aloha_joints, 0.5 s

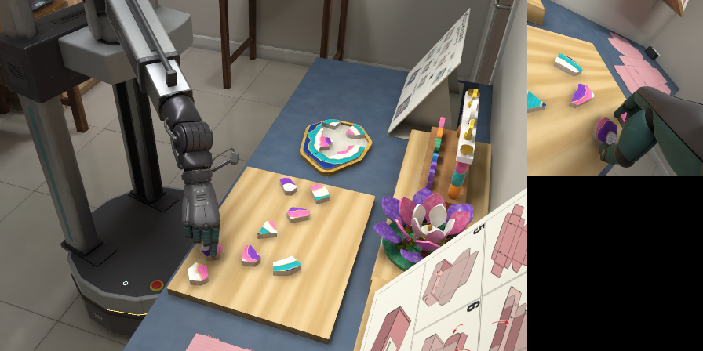R joints 30 74 87 -15 -39 24, 613 -341 855, 1 -1 -100, 70 -71 1, 29, tips 15 14 122, 15 81 123, 6 36 86, -8 31 78, -18 33 71. Torso joints 709. Base. Camera 1160 -957 1682, -44 65 -62, 83 56 0
[0.521, 1.293, 0.087, -0.262, -0.673, 0.423, 0.31, 0.015, 0.014, 0.122, 0.015, 0.081, 0.123, 0.006, 0.036, 0.086, -0.008, 0.031, 0.078, -0.018, 0.033, 0.071, 0.709, 0.000, 0.000, 0.000]

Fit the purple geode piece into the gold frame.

[0.522, 1.265, 0.092, -0.271, -0.645, 0.434, 0.30, 0.015, 0.017, 0.122, 0.015, 0.081, 0.123, 0.006, 0.036, 0.086, -0.008, 0.031, 0.078, -0.018, 0.033, 0.071, 0.710, 0.000, 0.000, 0.000]
